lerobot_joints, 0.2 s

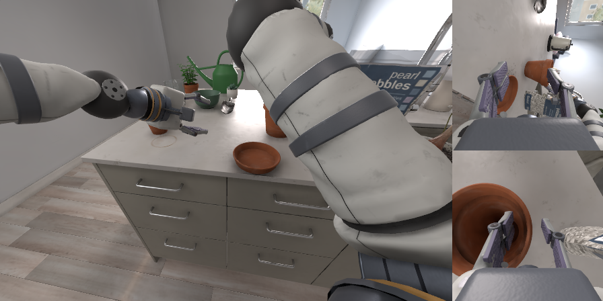R joints 138 -4 -82 87 61 -53 -12, 372 -612 1043, 20 -54 -82, -94 -34 0, 50. L joints 135 -1 63 78 -29 -11 68, 466 -240 1056, 31 -85 -43, 16 -40 90, 70. Torso joints 427. Camera 94 -53 1213, 67 -49 -56, -59 -80 0
{"right_j1.pos": 137.8, "right_j2.pos": -4.1, "right_j3.pos": -81.5, "right_j4.pos": 87.4, "right_j5.pos": 61.1, "right_j6.pos": -52.7, "right_j7.pos": -12.3, "right_grip.pos": 41, "left_j1.pos": 134.9, "left_j2.pos": -1.5, "left_j3.pos": 63.4, "left_j4.pos": 77.8, "left_j5.pos": -29.4, "left_j6.pos": -10.8, "left_j7.pos": 68.2, "left_grip.pos": 58, "t1.pos": 427.0}

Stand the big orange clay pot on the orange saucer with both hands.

{"right_j1.pos": 137.7, "right_j2.pos": -4.1, "right_j3.pos": -81.3, "right_j4.pos": 87.6, "right_j5.pos": 61.2, "right_j6.pos": -52.4, "right_j7.pos": -12.4, "right_grip.pos": 41, "left_j1.pos": 134.9, "left_j2.pos": -1.4, "left_j3.pos": 63.4, "left_j4.pos": 77.8, "left_j5.pos": -29.4, "left_j6.pos": -10.8, "left_j7.pos": 68.1, "left_grip.pos": 58, "t1.pos": 427.0}
